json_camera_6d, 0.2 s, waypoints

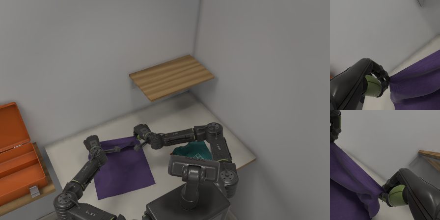R -164 148 1737, -30 36 88, -48 -86 18, 0, tips 16 39 125, 21 51 126, 4 46 125, -13 47 122, -28 49 110. L -385 193 1670, -24 32 92, 35 91 -22, 0, tips 14 -46 121, 22 -57 125, 4 -55 123, -13 -53 122, -28 -55 109. Base. Camera 1429, 5 -72 -70
{"right": {"position": [-0.164, 0.148, 1.737], "rotation": [-0.822, 0.368, -0.434, -0.481, -0.857, 0.184], "gripper": 0.000, "thumb": [0.016, 0.039, 0.125], "index": [0.021, 0.051, 0.126], "middle": [0.004, 0.046, 0.125], "ring": [-0.013, 0.047, 0.122], "little": [-0.028, 0.049, 0.110]}, "left": {"position": [-0.385, 0.193, 1.670], "rotation": [0.907, -0.263, 0.328, 0.345, 0.911, -0.223], "gripper": 0.000, "thumb": [0.014, -0.046, 0.121], "index": [0.022, -0.057, 0.125], "middle": [0.004, -0.055, 0.123], "ring": [-0.013, -0.053, 0.122], "little": [-0.028, -0.055, 0.109]}, "base": [0.000, 0.000, 0.000]}

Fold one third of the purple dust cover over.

{"right": {"position": [-0.160, 0.167, 1.734], "rotation": [-0.827, 0.360, -0.432, -0.464, -0.871, 0.163], "gripper": 0.000, "thumb": [0.018, 0.061, 0.115], "index": [0.020, 0.037, 0.121], "middle": [0.005, 0.041, 0.122], "ring": [-0.013, 0.047, 0.122], "little": [-0.027, 0.050, 0.109]}, "left": {"position": [-0.380, 0.212, 1.668], "rotation": [0.918, -0.245, 0.313, 0.317, 0.927, -0.203], "gripper": 0.000, "thumb": [0.017, -0.056, 0.116], "index": [0.020, -0.048, 0.122], "middle": [0.004, -0.054, 0.123], "ring": [-0.013, -0.053, 0.122], "little": [-0.028, -0.055, 0.109]}, "base": [0.000, 0.000, 0.000]}
